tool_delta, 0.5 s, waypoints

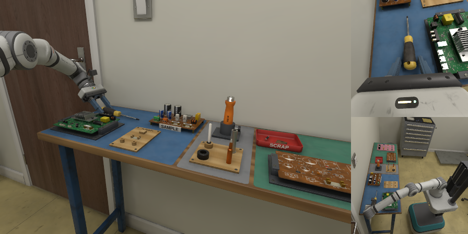R -308 274 854, 64 71 -30, -44 1 -90, 46. Base. Camera 294, 1 33 94, 100 -2 0

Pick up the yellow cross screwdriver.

R500500500501500499483 B500500500
